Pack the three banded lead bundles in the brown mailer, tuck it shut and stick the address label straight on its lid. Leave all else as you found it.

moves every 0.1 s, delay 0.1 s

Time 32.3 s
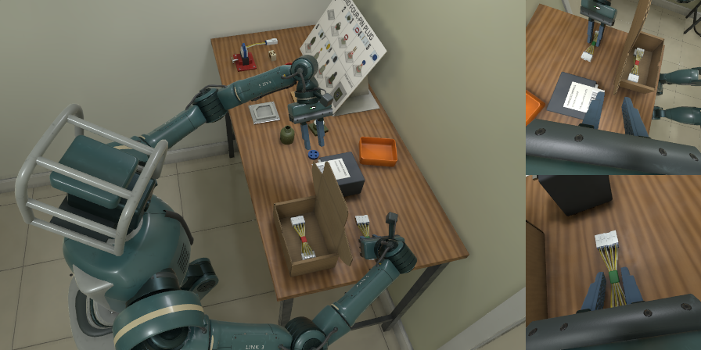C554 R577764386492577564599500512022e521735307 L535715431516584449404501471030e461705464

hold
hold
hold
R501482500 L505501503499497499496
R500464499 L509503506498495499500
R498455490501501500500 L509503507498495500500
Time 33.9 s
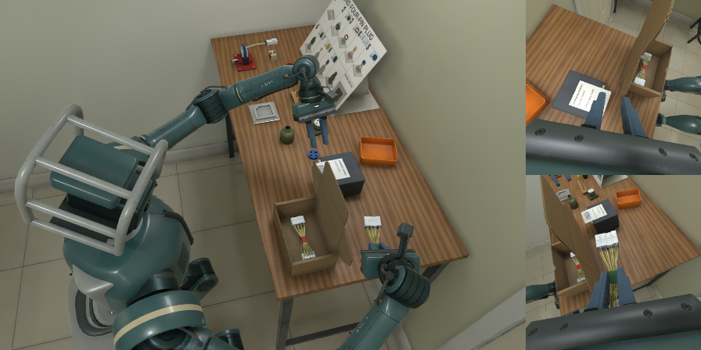C554 R563712352504570571600496499013e519724276 L539716433520583447407500464026e461705464

R497497496
hold
hold
B499500499
B491498495
B477494487
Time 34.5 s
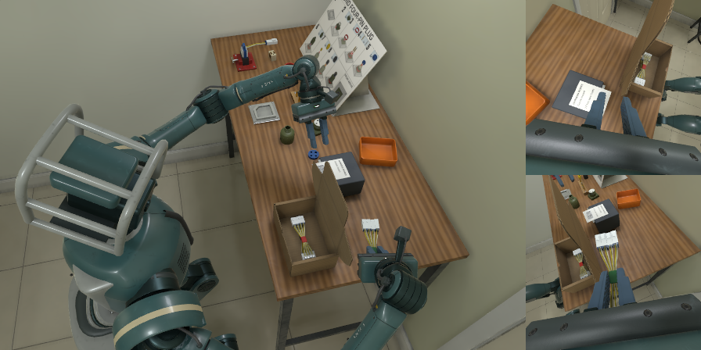C554 R562711350504570571600496499013e518724274 L539716433520583447406500465026e461705463

R499498498501500499500 B465492481
B464492480
B474494485
hold
R502502502
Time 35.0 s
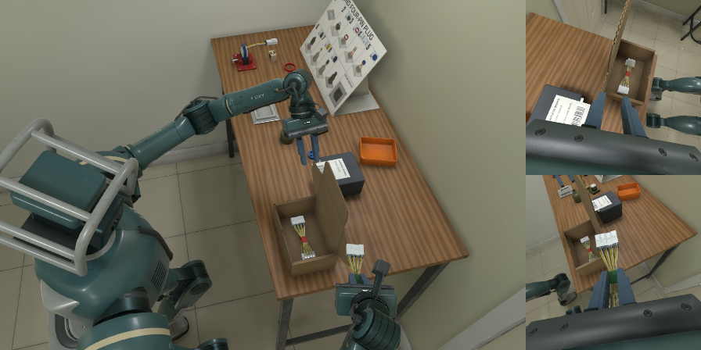C554 R549711332509569571600495493013e500724259 L530716416517583446404501470026e455705451

hold
hold
R499499499
hold
hold
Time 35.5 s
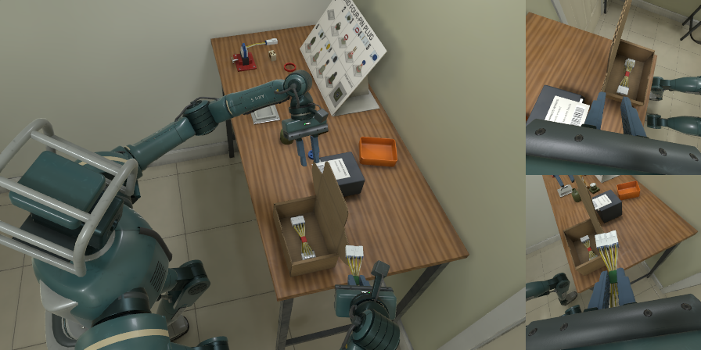C554 R550711333509570571600495493013e501724260 L531716417517583446405500470026e455705452

R490504509501497500500
R479509520502494500500
R471514530502492501500
R467517537502490502500
R469519544500492502500
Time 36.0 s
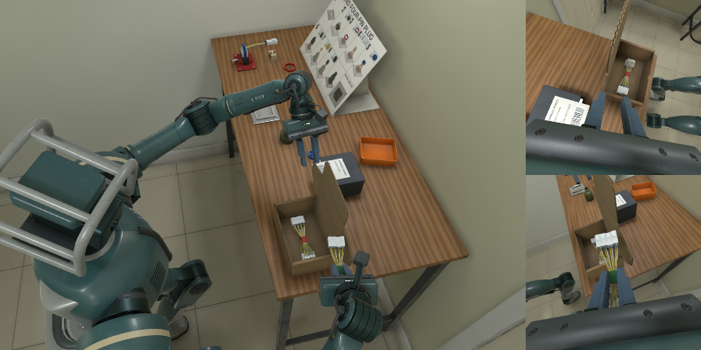C554 R538717346499568574600496504013e501730263 L531716417517583446405500470026e455705452

R473521547498495502500
R474519547495495501500
R474517546491494500500
R474515545488494499500
R476516542487494499500
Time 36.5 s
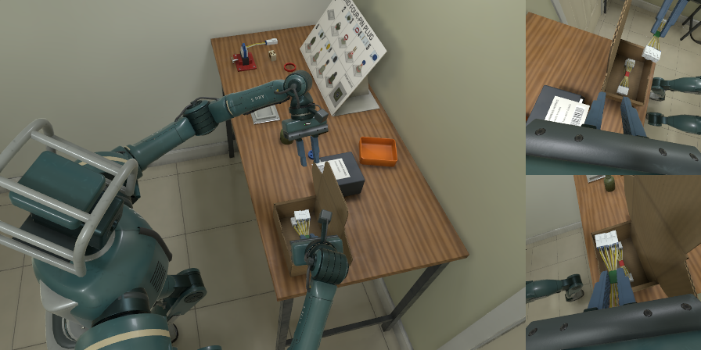C554 R524727371491577563599499515013e506730281 L531716417517583446405500470026e455705452

R487518531489495499500
R499518519493497499500
R503511508
R501504502
hold
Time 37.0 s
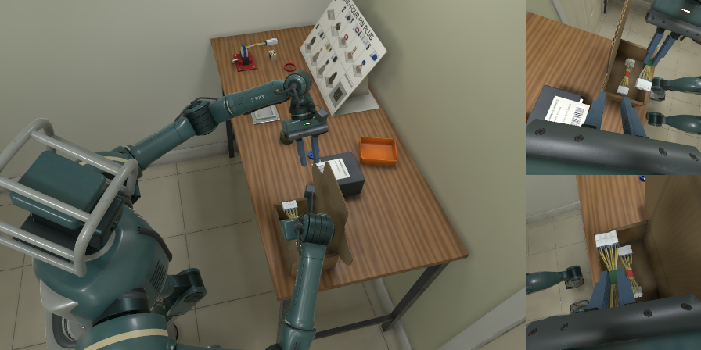C554 R521734381489584553598500520013e508728291 L531716417517583446405500470026e455705452

hold
R506510503500499500500
R512520506e497510506
R515528508500499500500
R515531507
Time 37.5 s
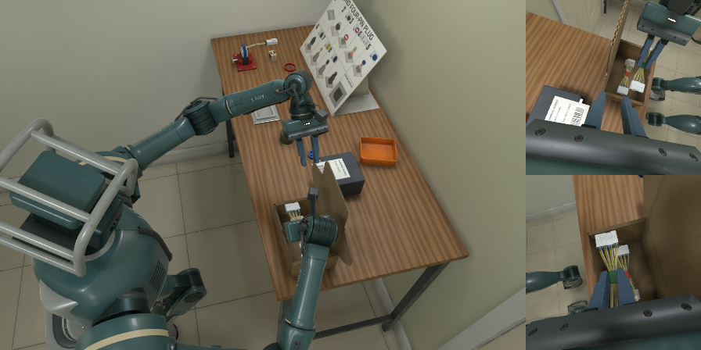C554 R524740383488584553598500522013e507730292 L531716417517583446405500470026e455705452

R511529505
R505525503
R502520501
R502517500
R501510500
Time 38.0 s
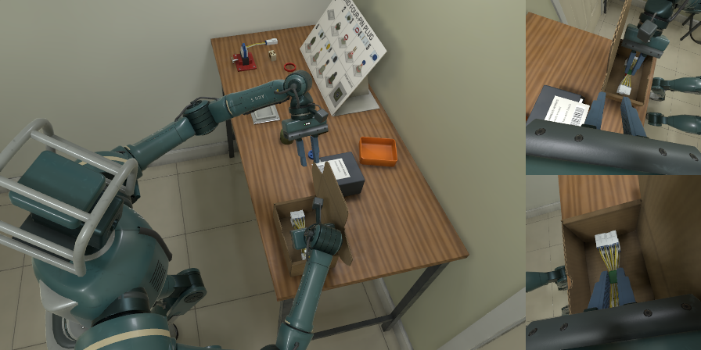C554 R529755385488584553598500522013e505737293 L531716417517583446405500470026e455705452

R500503500
hold
hold
R500500500499499500517 L504501503498500499500
R499497500 L508502507496500498500
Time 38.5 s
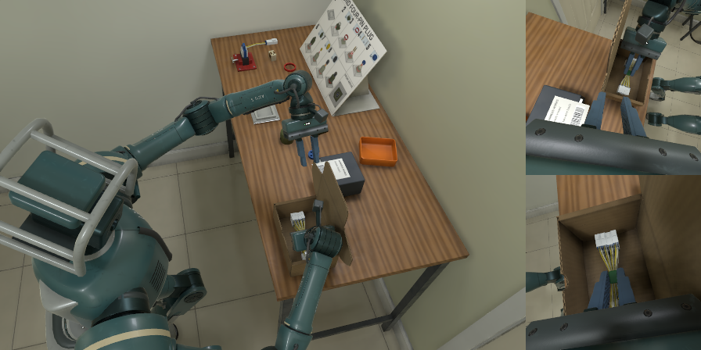C554 R529755385488584553598500522018e504737293 L532716417518582445405501470026e455705452

R497481500 L509503509496501499500
R493463498 L508503509
R492456497 L506503510501502500500
R490459494 L505505511503503501500
R482466483 L504505509504503501500
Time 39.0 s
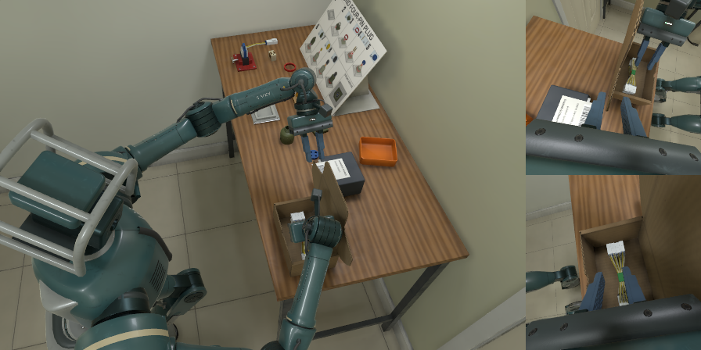C554 R525738383488584553597500523030e507729293 L536718423516581443404500473026e458703448

R475471470 L502504506504503501500
R481474461e500496474 L501504502504504502500
R495476459499500500500e499495473 L501504501504504501500
R518478467e501488484
R539479477500501500500e503478490
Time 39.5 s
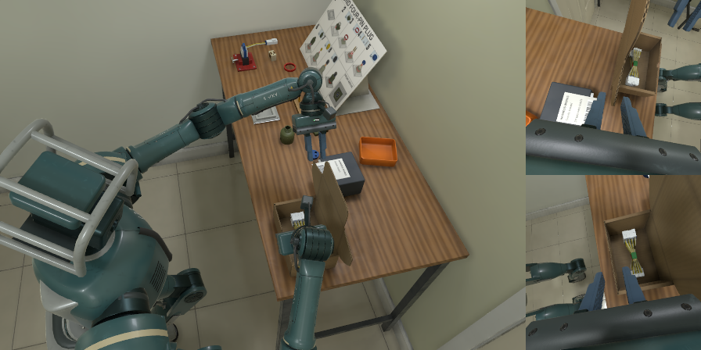C554 R521724365488584553597500522030e508725281 L537720424511585448402500479026e461700444

R550483483e504473494
R552487482
R550493479
R545499477499500500500
R534505482
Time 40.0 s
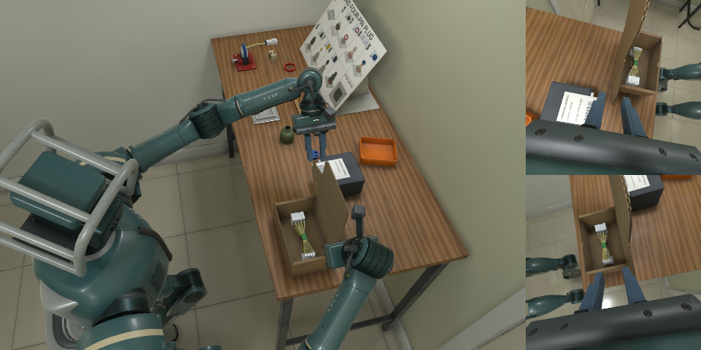C554 R545717355488584553598500522030e509715280 L537720425512585448402500479026e461700444

R522509491499499499500
R511507497
hold
hold
hold
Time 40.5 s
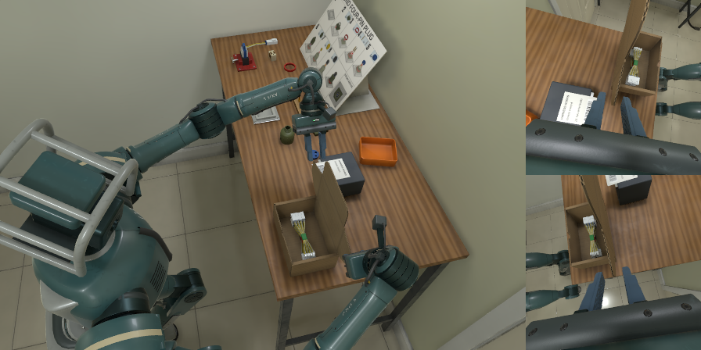C554 R553720351488585552597500523030e509713282 L537720425512585448402500479026e461700444

hold
hold
R499504502493501498500 L499504500507500502500
R498508503486501497500e502487510 L498508499515500504500
R497511506481500496500 L498510497519500504500
R497513506479500495500e501475516 L499512495520499504500
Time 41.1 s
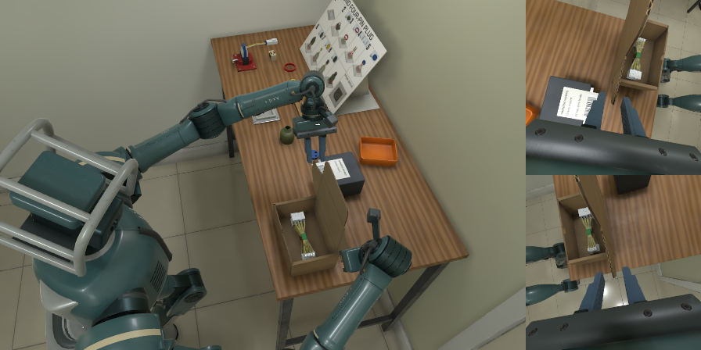C554 R552723352492593536598500522030e510708286 L536723424508593464402500479026e462699443

R497512506481500495500e500475514 L501511495519499504500
R499508504485500496500e499479514 L501508495516500504500
R500505502491500498500 L501505497509500503500
L500502499503500501500
R500500500
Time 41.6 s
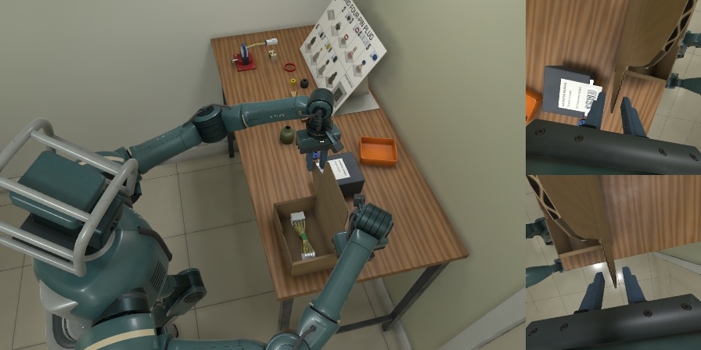C554 R552727354497599513598500522030e510700292 L536727422503599487402500478026e464697438

hold
R500500500500500500470 L500500501500500500474
hold
L500500500
hold
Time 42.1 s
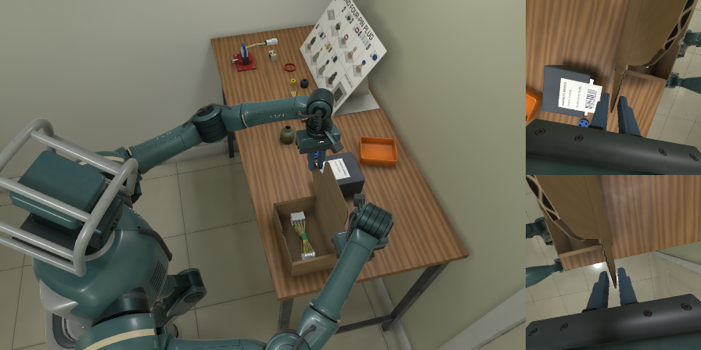C554 R552727354497599513598500521007e510700292 L536727422503599487402500479007e464697438

hold
hold
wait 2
R496501500500508500500 L497500498500492500500
R492501500500517500500 L494500497500483500500
R489500501500523500500e499498488 L491500495499477500500
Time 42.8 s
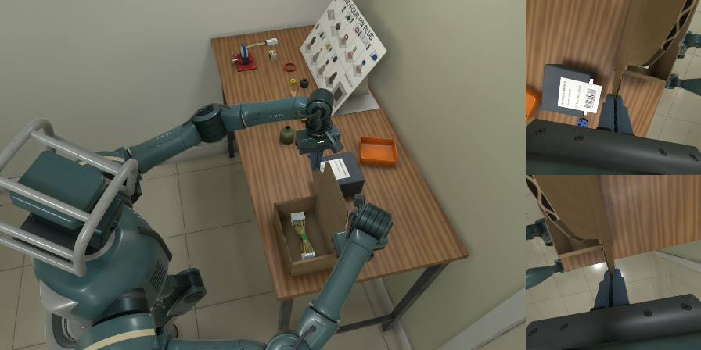C554 R550727354499599514599500513002e510700290 L535727422504599487405500470002e463698441

R488500502500527500500e499494489 L490500494499473500500
R487500503500529501500e499495490 L490499492499471500500e489498515
R487500504500529501500 L490499491499471500500
R488500505500529500500 L491499489499471500500
R488500506500529500500 L493500489499471500500
